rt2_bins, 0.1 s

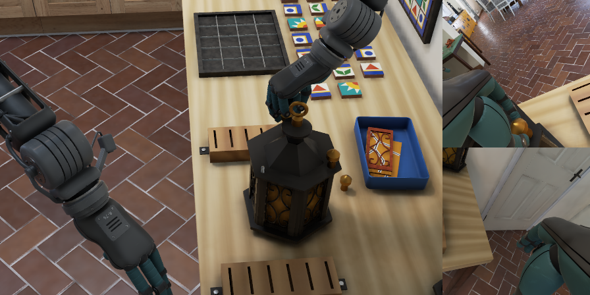R 265 -260 1005, 1 0 -100, 98 17 1, 96, tips 15 -12 123, 21 106 124, 4 106 125, -13 107 122. L 150 174 1001, 1 -1 -100, 38 92 -1, 10, tips 15 -29 124, 16 -63 125, 7 -44 63, -10 -42 56. Base. Camera 733 -498 1752, -55 47 -69, 65 76 0

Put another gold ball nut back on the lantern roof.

0 128 128 128 128 128 128 0 128 128 128 128 128 128 128 128 128 128 128 128 128 128 126 128 128 128 255 128 128 128 128 128 128 128 128 128 128 128 128 128 128 128
